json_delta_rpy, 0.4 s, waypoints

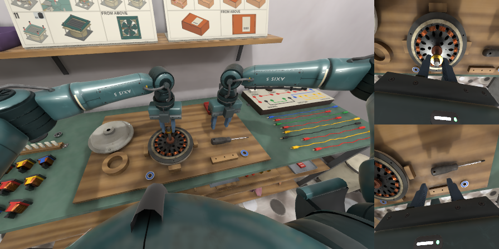R 446 -235 147, 0 0 -100, 0 -100 0, 49. L 467 -20 149, 0 0 -100, -20 -98 0, 28. Base. Camera 109 -18 518, 70 -16 -70, -22 -98 0

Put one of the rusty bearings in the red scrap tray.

{"right": {"position": {"x": 5.4, "y": 54.6, "z": 7.6}, "grip": 0.43}, "left": {"position": {"x": -4.2, "y": 41.8, "z": 38.6}, "rotation": {"roll": 0.0, "pitch": 0.2, "yaw": 0.4}, "grip": 0.18}, "base": {"forward": -0.1, "left": -0.2, "turn_left": 0.0}}
